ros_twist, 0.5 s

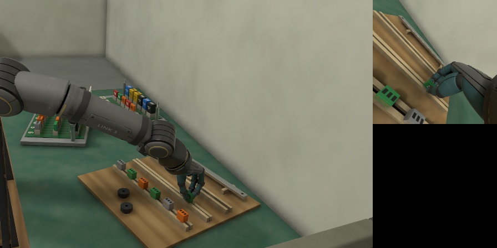R 638 -207 42, 5 1 -100, 97 22 5, 5, tips 13 31 105, 20 48 105, 6 48 106. Base. Camera 196 -930 590, 45 80 -39, 89 -45 11

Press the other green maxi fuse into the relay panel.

twist: {linear: {x: 0.004, y: 0.011, z: 0.062}, angular: {x: 0.00, y: 0.00, z: -0.02}}
gripper: {position: 0.000}
thumb: {thumb_x: 0.000, thumb_y: 0.000, thumb_z: 0.000}
index: {index_x: 0.000, index_y: 0.000, index_z: 0.000}
middle: {middle_x: 0.000, middle_y: 0.000, middle_z: 0.000}
cmd_vel: {linear: {x: 0.000, y: 0.000}, angular: {z: 0.000}}
